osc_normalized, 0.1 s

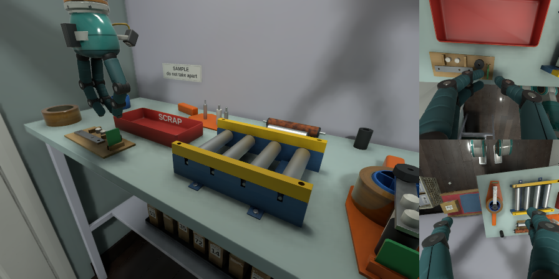R 407 -33 268, 0 0 -100, 0 100 0, 126, tips 0 -75 146, 12 74 147, -12 74 147. L 338 420 87, 1 -1 -100, 6 -100 1, 18, tips 0 18 146, 12 -17 146, -12 -17 147. Base. Camera 164 56 189, 72 55 -42, 61 -79 0

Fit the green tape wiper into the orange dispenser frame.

[0.000, 0.000, 0.000, 0.000, 0.000, 0.000, -1.00, 0.000, 0.000, 0.000, 0.000, 0.000, 0.000, 0.000, 0.000, 0.000, -0.002, 0.000, -0.023, -0.002, -0.002, -0.005, 0.71, 0.000, 0.000, 0.000, 0.000, 0.000, 0.000, 0.000, 0.000, 0.000, 0.000, 0.000, 0.000]
